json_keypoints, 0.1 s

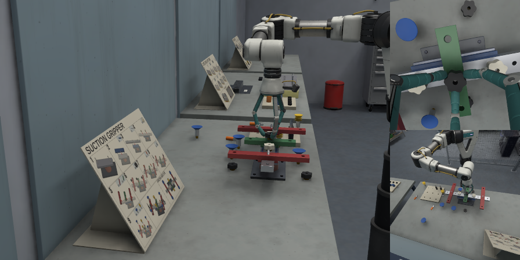R 470 -121 140, -1 0 -100, 92 40 -1, 31, tips 0 -21 199, 19 11 200, -18 11 199. Base. Camera 1136 1337 603, -25 -93 -27, -97 26 0
{"arm": {"points": [470.5, -120.8, 260.1, 446.6, -130.8, 140.2, 493.0, -110.9, 139.9], "thumb": [0.0, -21.5, 199.4], "index": [19.4, 10.7, 199.8], "middle": [-18.2, 11.0, 199.4]}, "base": [0.0, 0.0, 0.000]}

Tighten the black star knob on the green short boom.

{"arm": {"points": [469.7, -121.4, 259.9, 452.0, -118.8, 139.9, 487.9, -123.3, 140.0], "thumb": [0.0, -16.5, 198.4], "index": [11.5, 6.7, 197.8], "middle": [-12.2, 7.0, 197.4]}}
